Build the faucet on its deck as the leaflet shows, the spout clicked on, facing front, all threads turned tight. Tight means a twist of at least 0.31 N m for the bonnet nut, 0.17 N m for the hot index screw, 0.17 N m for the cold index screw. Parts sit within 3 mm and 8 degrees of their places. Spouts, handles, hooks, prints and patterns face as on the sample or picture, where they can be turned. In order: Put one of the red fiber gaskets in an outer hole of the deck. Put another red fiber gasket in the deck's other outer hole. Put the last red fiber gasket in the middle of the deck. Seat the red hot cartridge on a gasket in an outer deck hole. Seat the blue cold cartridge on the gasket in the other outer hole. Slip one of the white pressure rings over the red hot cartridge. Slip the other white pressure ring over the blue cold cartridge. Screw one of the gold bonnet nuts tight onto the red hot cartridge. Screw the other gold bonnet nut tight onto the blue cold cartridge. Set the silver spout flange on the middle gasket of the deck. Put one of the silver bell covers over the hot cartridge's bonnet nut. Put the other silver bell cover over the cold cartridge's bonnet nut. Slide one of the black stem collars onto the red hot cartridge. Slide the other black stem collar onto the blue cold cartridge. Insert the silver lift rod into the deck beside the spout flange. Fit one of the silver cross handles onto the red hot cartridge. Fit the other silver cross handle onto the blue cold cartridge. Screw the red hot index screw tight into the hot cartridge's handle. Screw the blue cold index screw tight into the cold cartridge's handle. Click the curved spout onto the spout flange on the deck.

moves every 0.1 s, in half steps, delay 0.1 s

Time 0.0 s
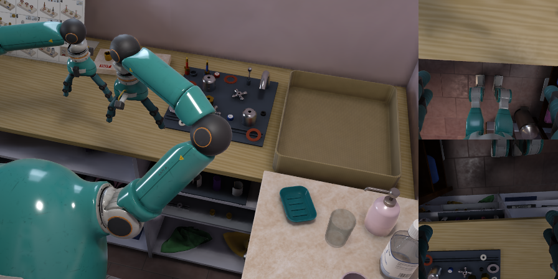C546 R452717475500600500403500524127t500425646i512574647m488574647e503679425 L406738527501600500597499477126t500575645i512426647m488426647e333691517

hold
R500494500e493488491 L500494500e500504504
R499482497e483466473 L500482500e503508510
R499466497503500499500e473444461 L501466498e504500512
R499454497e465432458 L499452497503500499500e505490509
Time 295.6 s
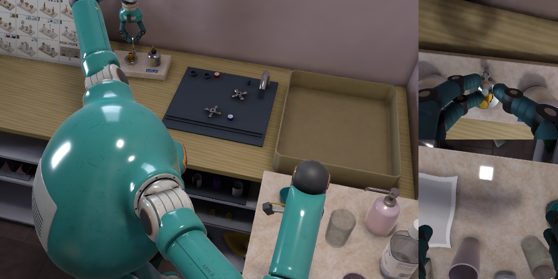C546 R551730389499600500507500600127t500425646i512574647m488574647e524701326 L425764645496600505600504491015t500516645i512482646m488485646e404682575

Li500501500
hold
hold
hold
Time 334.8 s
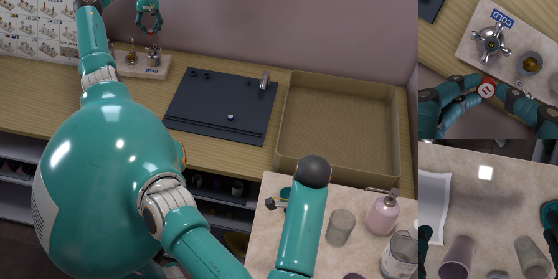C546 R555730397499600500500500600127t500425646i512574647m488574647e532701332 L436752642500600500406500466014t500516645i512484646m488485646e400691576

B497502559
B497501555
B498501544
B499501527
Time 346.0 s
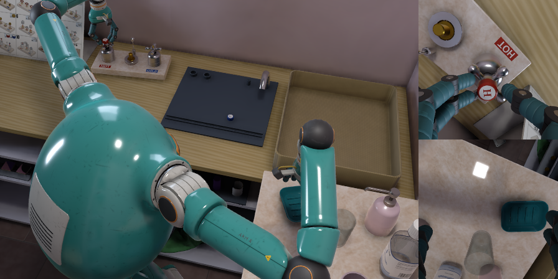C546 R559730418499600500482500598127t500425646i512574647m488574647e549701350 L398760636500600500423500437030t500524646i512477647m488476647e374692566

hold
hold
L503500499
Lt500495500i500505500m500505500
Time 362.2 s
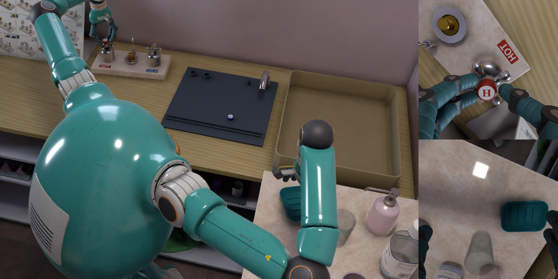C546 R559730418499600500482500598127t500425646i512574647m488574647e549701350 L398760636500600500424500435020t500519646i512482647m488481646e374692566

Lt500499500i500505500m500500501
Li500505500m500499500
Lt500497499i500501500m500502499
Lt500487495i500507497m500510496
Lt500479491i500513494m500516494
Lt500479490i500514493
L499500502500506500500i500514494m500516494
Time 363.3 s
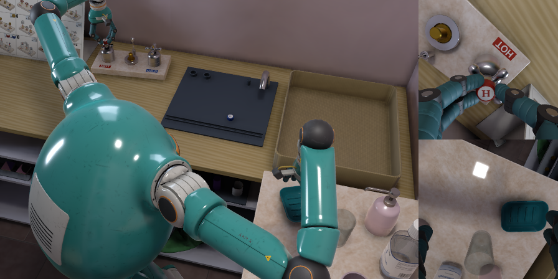C546 R559730418499600500482500598127t500425646i512574647m488574647e549701350 L398760636500600500407500464013t500515645i512487646m488483646e374692566

L499498502502618501500
L499498502500618500500
L501498503500618500500
L501498503501618498500
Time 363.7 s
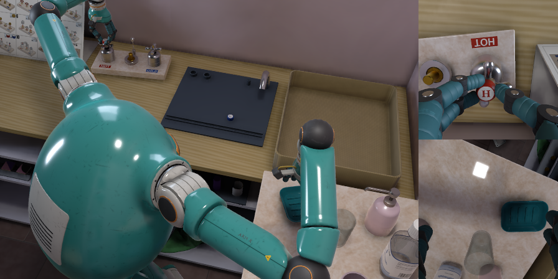C546 R559730418499600500482500598127t500425646i512574647m488574647e549701350 L398760637500600500412500548012t500515645i512488646m488483646e374693567

L501498503501620498500
L502498501500620500500
L502498501502620501500
L502498501501614498500
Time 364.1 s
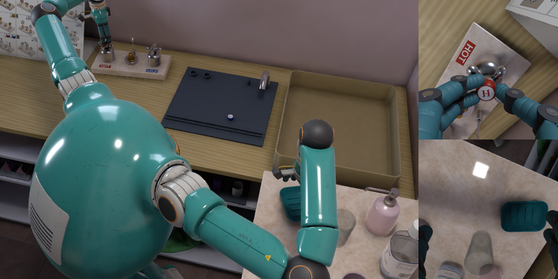C546 R559730418499600500482500598127t500425646i512574647m488574647e549701350 L398760637500600500482500598012t500515645i512488646m488484646e374694567

L501498498500494500500
L499500497
hold
hold
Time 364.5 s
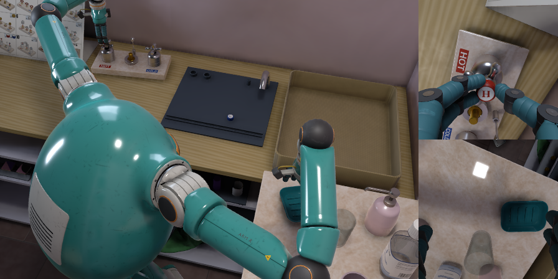C546 R559730418499600500482500598127t500425646i512574647m488574647e549701350 L398760637500600500491500600012t500515645i512489645m488483646e374694567

L501500498500500500500
hold
L503500499500514500500
L502500501500536500500
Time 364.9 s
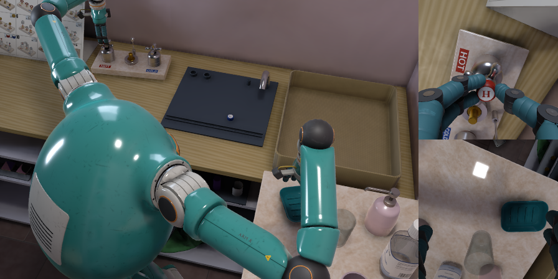C546 R559730418499600500482500598127t500425646i512574647m488574647e549701350 L398760637500600500495500600012t500515645i512489645m488483646e374694567

L502498501500556500500
L502498501500570500500
L500500500500570500500
L503500499500560500500
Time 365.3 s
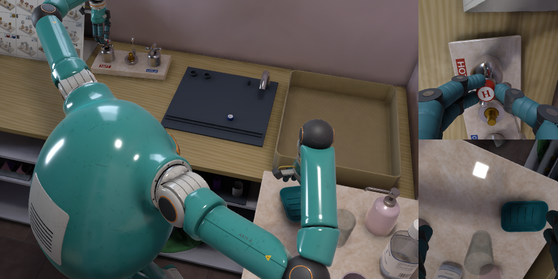C546 R559730418499600500482500598127t500425646i512574647m488574647e549701350 L398760638500600500540500592011t500515645i512490645m488483646e374696567

L503500499500540500500i500514493
L501500498500518500500
hold
hold
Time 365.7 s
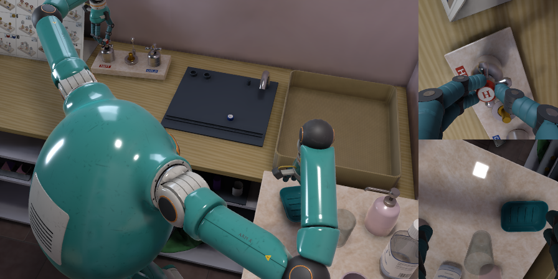C546 R559730418499600500482500598127t500425646i512574647m488574647e549701350 L398760638500600500556500583013t500516645i512489645m488483646e374696567

Lt500483492i500509496m500515494
Lt500496498i500502499m500504499
Lt500501500i500499500m500499500
Lt500502500i500498500m500498500
Lt500503500i500497500m500496500
Lt500504500i500493500m500495500
Lt500506500i500490501m500495500
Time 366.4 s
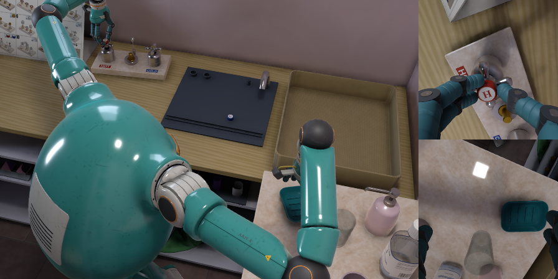C546 R559730418499600500482500598127t500425646i512574647m488574647e549701350 L398760638500600500556500583020t500520645i512486645m488479647e374696567

Li500489501m500498500
Lt500502500i500494501
Li500498501
hold
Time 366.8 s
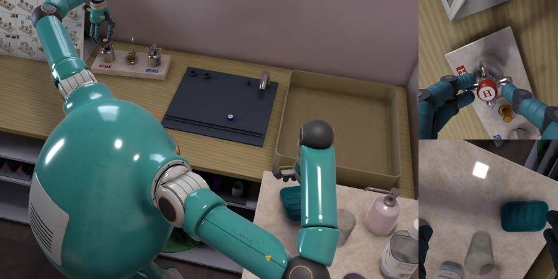C546 R559730418499600500482500598127t500425646i512574647m488574647e549701350 L398760637500600500556500583030t500524645i512477647m488477647e374696567

hold
L501498498500516500500t500502500i500498500m500498500
L499496497501530498500t500510500i500490500m500490500
L499496497501536498500t500510500i500490500
L497496497500536500500t500508500
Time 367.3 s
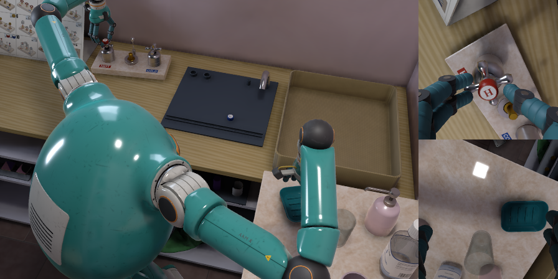C546 R559730418499600500482500598127t500425646i512574647m488574647e549701350 L398760637500600500570500572043t500531646i512470647m488470647e374694567

L499496497500536500500
L498496499500536500500
L498498499500538500500
L499498497501534498500
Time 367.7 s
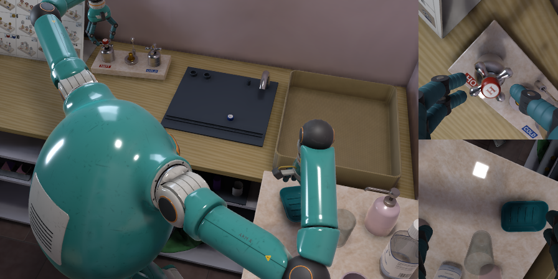C546 R559730418499600500482500598127t500425646i512574647m488574647e549701350 L397759637500600500587500550050t500534645i512467647m488467647e373694566

L501498498501520498500
hold
L500500500
L500500500500500500500
L500502500
L500510500499500502500
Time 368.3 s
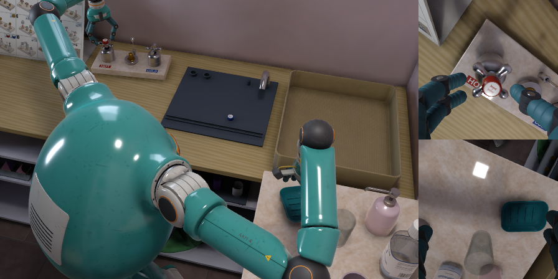C546 R559730418499600500482500598127t500425646i512574647m488574647e549701350 L397759636501600500591499541050t500534645i512467647m488467647e373693566

L498518499
L497522501
L498520499
L500512500
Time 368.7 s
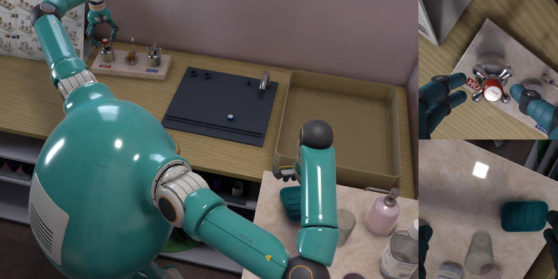C546 R559730418499600500482500598127t500425646i512574647m488574647e549701350 L397763636500600500591500541050t500534645i512467647m488467647e373695567

hold
hold
Lt500496500i500504500m500504500
Lt500495500i500505500m500505500
Lt500495500i500505500m500505500
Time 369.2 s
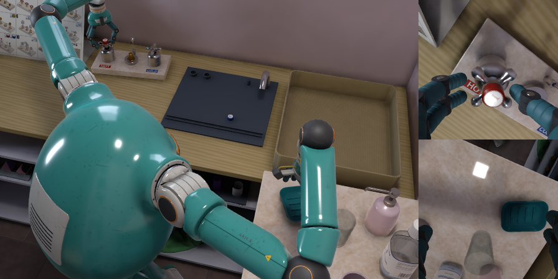C546 R559730418499600500482500598127t500425646i512574647m488574647e549701350 L397764636500600500591500541045t500531646i512469647m488469647e373695567

Lt500495500i500505500m500505500
Lt500495500i500505500m500505500
Lt500495500i500505500m500505500
Lt500495500i500505500m500505500
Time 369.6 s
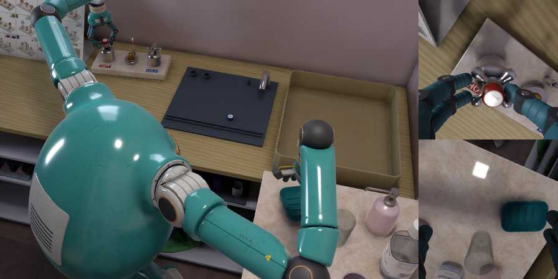C546 R559730418499600500482500598127t500425646i512574647m488574647e549701350 L397764636500600500591500541034t500526646i512475647m488475647e373695567

Lt500499500i500505500m500505500
Li500501500m500506500
Lt500493498i500505499m500504499
Lt500486496i500509497m500508497
Lt500484494i500511496m500509496
Lt500488496i500509497m500507497
Lt500487496i500509497m500507498
Lm500508498
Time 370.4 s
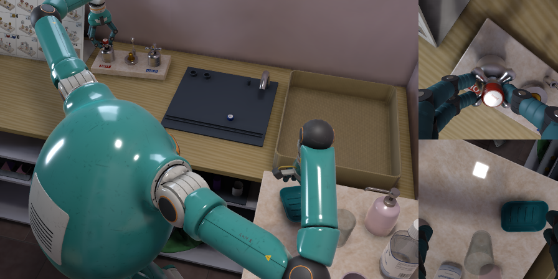C546 R559730418499600500482500598127t500425646i512574647m488574647e549701350 L397764636500600500591500541028t500524645i512478646m488479646e373695567

Li500510497
hold
Lt500486496
L500500500500492500500t500486495
L501500498500482500500t500485495i500510497m500509498
L501502498500478500500
L501502498500478500500t500484494m500511496
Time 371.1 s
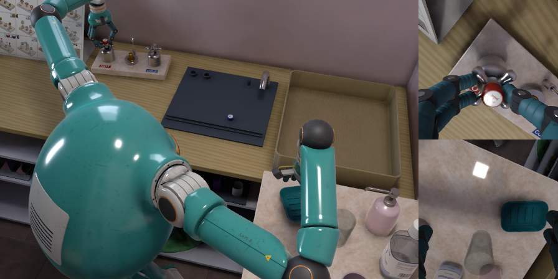C546 R559730418499600500482500598127t500425646i512574647m488574647e549701350 L397763637499600500586501550026t500523645i512481645m488478646e373695567

L501502498500478500500t500483494i500508498m500513496
L501502498500478500500
hold
L501502498501494498500
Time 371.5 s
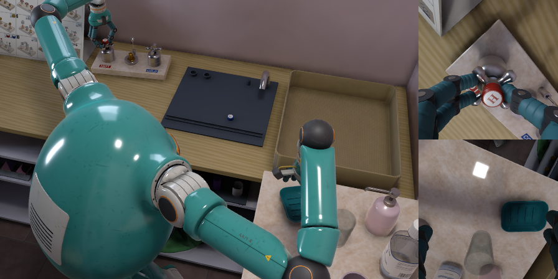C546 R559730418499600500482500598127t500425646i512574647m488574647e549701350 L397763636499600500579501561026t500523645i512481646m488479646e373695567

hold
hold
hold
L501502498498500499500
hold
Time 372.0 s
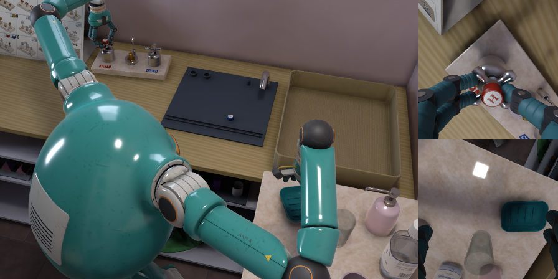C546 R559730418499600500482500598127t500425646i512574647m488574647e549701350 L397763636499600500578500562026t500523645i512480646m488479646e373695567

hold
hold
hold
L500500500500500500500
hold
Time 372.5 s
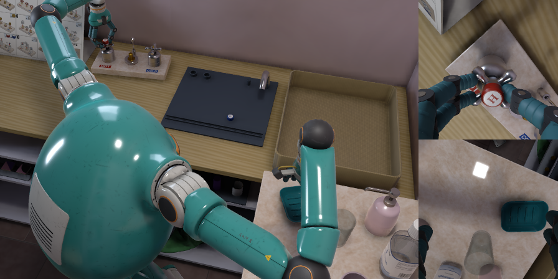C546 R559730418499600500482500598127t500425646i512574647m488574647e549701350 L397763636499600500578501562026t500523645i512480646m488479646e373695567

hold
hold
hold
L500500500500500500500
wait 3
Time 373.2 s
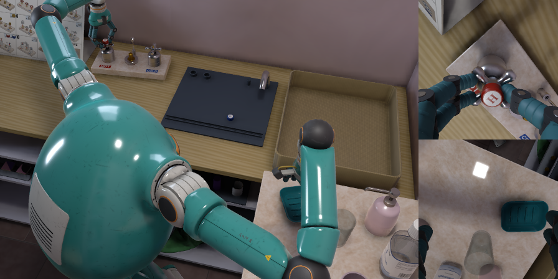C546 R559730418499600500482500598127t500425646i512574647m488574647e549701350 L397763636499600499578501562028t500524646i512480646m488478647e373696567

Lt500490497i500506499m500508498
Lt500498500i500501500m500501500
Lt500501500i500499500m500499500
Lt500502500i500497500m500497500
Lt500503500i500496500m500496500
Lt500506500i500492500m500493500
Lt500507500i500492500m500492500
Lt500504500m500495500
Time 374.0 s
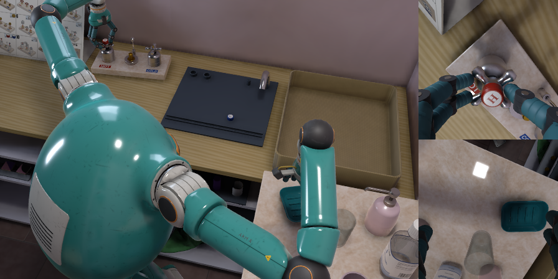C546 R559730418499600500482500598127t500425646i512574647m488574647e549701350 L397763636499600499578501562040t500530646i512473646m488472647e373695567

hold
hold
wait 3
L500500500501500498500e501490498
Le504482500
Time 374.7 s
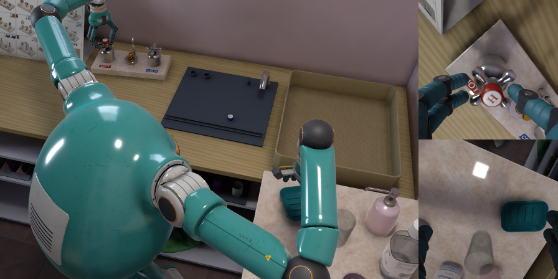C546 R559730418499600500482500598127t500425646i512574647m488574647e549701350 L397763636499600500578501562045t500531646i512470646m488470647e373695567

hold
L502500501e506488500
Le506490500
L502498501
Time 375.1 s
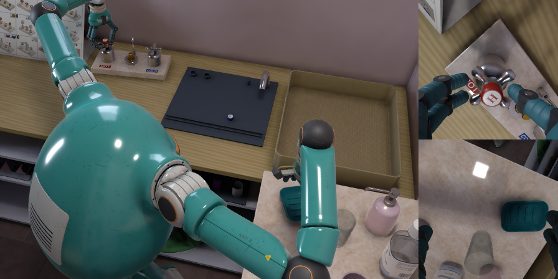C546 R559731418499600500482500598127t500425646i512574647m488574647e549701350 L397764636500600500578500562045t500531646i512470646m488470647e375692567

Le504492502
hold
L502498501
Le506494502
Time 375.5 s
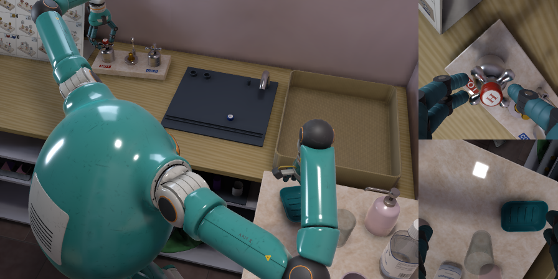C546 R559730418499600500482500598127t500425646i512574647m488574647e549701350 L397763636500600500578500562045t500531646i512470646m488470647e375691567

L502500501
hold
L498498499
Le504490500
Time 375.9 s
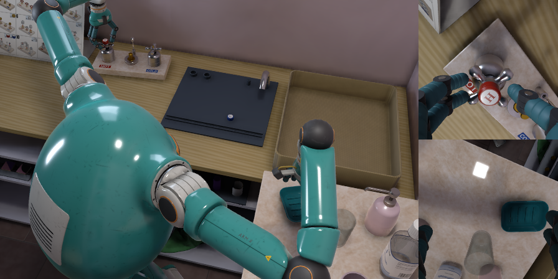C546 R559730418499600500482500598127t500425646i512574647m488574647e549701350 L398763636500600500578500562045t500531646i512470646m488470647e376690567

hold
L502498501
L500502500499500502500
hold
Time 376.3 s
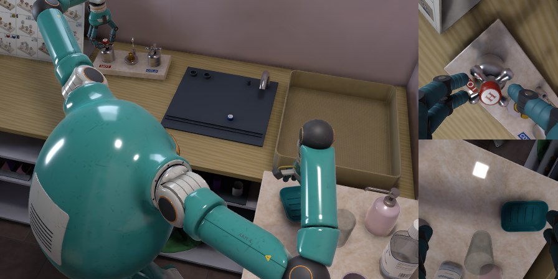C546 R559731418499600500482500598127t500425646i512574647m488574647e549701350 L397763636500600500578500562045t500531646i512470646m488470647e376689567

hold
hold
L500476500
L503454497
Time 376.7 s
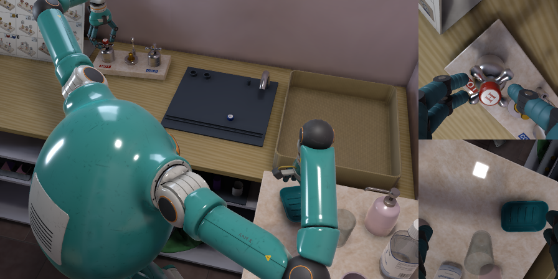C546 R559730418499600500482500598127t500425646i512574647m488574647e549701350 L397762636500600499578501562045t500531646i512470646m488470647e376688567

L521440485
L547440470t500495500i500504500m500504500
L573456454t500494500m500505500
L591478440i500505500m500505500
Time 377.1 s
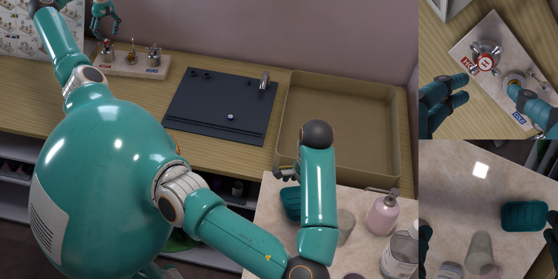C546 R559730418499600500482500598127t500425646i512574647m488574647e549701350 L407750630500600500578500562039t500528646i512472646m488472647e374685564

L598494434500500500500t500498499i500501500m500501500
L600498435t500493498i500505499m500505499
L601500433500498500500t500499500i500502500m500501500
L601500433t500501500m500501500
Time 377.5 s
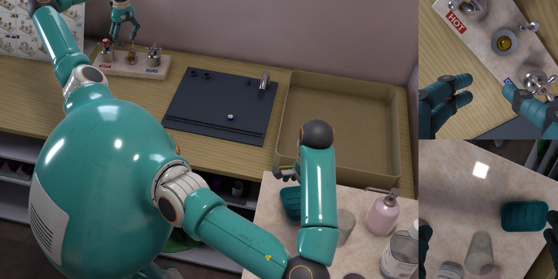C546 R559730418499600500482500598127t500425646i512574647m488574647e549701350 L429749616499600500578500563029t500522645i512476646m488476646e375684565

L600500435498498499500t500503501
L600500435e542508524
L600500435500498500500
L603498434501498498500
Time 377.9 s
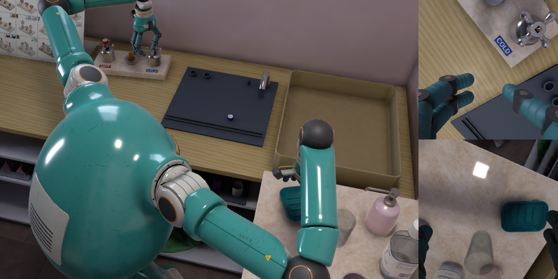C546 R559730418499600500482500598127t500425646i512574647m488574647e549701350 L451749602499600500577500564033t500525646i512476646m488476646e384687570

L601502433
L600500435498498499500
L600500435
L600500435500498500500
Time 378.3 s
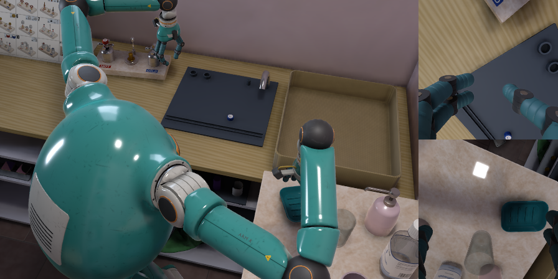C546 R559730418499600500482500598127t500425646i512574647m488574647e549701350 L473749588500600500576500565033t500525646i512476646m488476646e400690576

L600500435500498500500
L600502435500498500500e598508508
L600508435500498500500
L598516434501498498500
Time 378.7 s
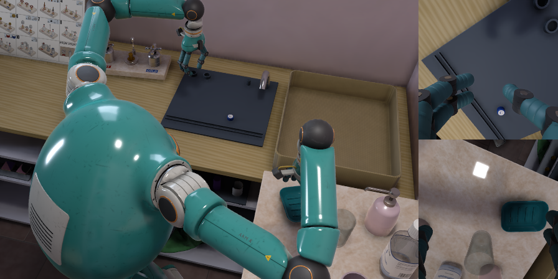C546 R559731418499600500482500598127t500425646i512574647m488574647e549701350 L495750573499600500575501566033t500525646i512476646m488476646e421693578

L596528435
L591540440498498499500
L583560445498498499500
L571578453501498498500
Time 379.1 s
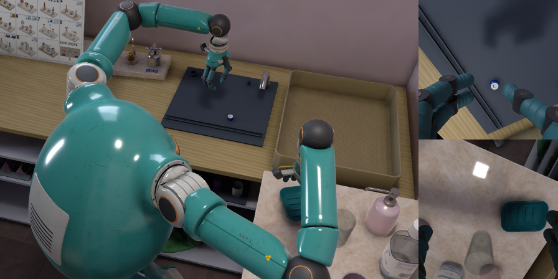C546 R559730418499600500482500598127t500425646i512574647m488574647e549701350 L515759560499600499574501567033t500525646i512476646m488476646e442699575

L550588467501498498500
L530586480
L515572491
L503552497500498500500
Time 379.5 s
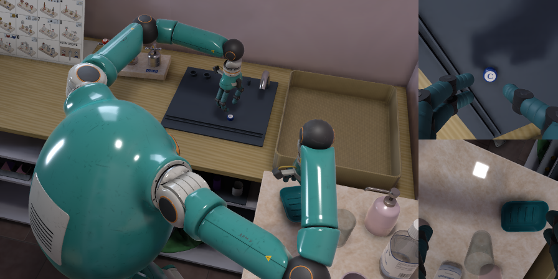C546 R559730418499600500482500598127t500425646i512574647m488574647e549701350 L523777555499600500573501568033t500525646i512476646m488476646e451709571

L500528500
hold
hold
hold
L504510502501500498500
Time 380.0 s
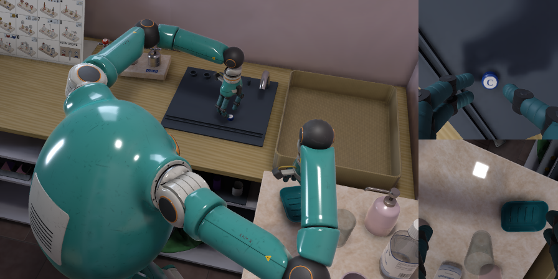C546 R559730418499600500482500598127t500425646i512574647m488574647e549701350 L523780555499600500573500568033t500525646i512476646m488476646e451711571

L508522501
L506528500
L502522501
L500512500
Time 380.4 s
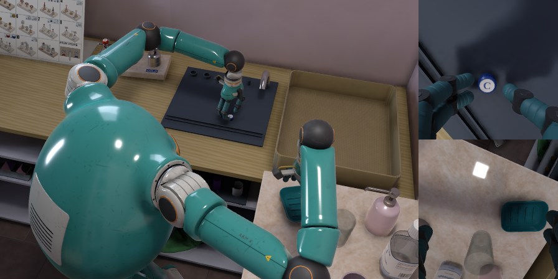C546 R559731418499600500482500598127t500425646i512574647m488574647e549701350 L524785555500600500573500568033t500525646i512476646m488476646e452714570

L500504500
hold
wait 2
L500502500
L500506500
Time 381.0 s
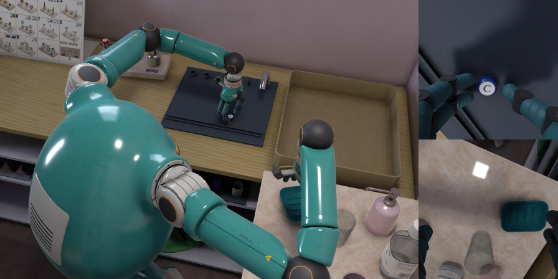C546 R559730418499600500482500598127t500425646i512574647m488574647e549701350 L524786555500600500573500568033t500525646i512476646m488476646e452714570

L500508500
L500508500
L500508500
L500508500
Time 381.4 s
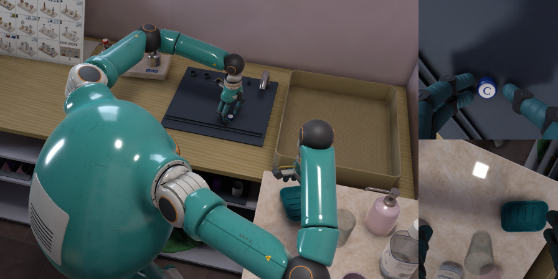C546 R559730418499600500482500598127t500425646i512574647m488574647e549701350 L524788555500600500573500568033t500525646i512476646m488476646e452715570

L500500500
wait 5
Lt500498500i500501500m500501500
Lt500495500i500504500m500505500
hold
Lt500495500i500504500
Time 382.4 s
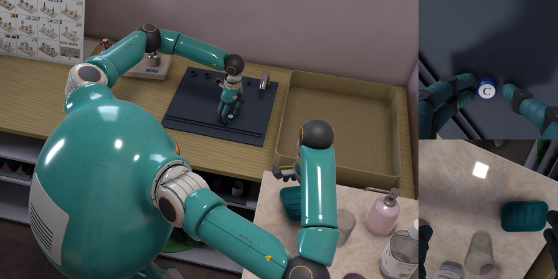C546 R559730418499600500482500598127t500425646i512574647m488574647e549701350 L524788555500600500573500568028t500523646i512478646m488478646e452715570

Lt500495500i500504500m500505500
Lt500495500i500504500
Lt500495500i500504500m500504500
Lt500497500i500504500m500505500
